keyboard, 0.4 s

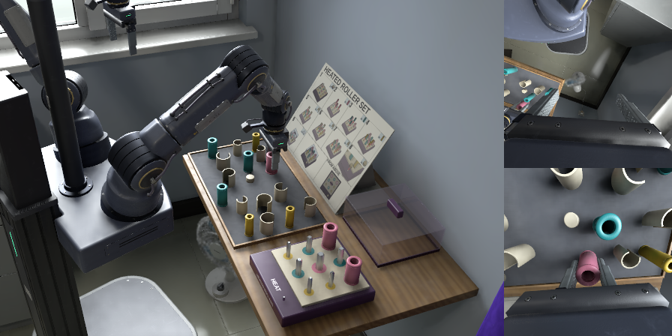R 85 1117 1513, 0 100 0, -36 0 93, 36. L -369 791 1655, 0 100 0, -62 0 78, 110. Base. Camera 1161, 1 60 80, 100 -2 0

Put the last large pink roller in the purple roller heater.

R> r21 x10
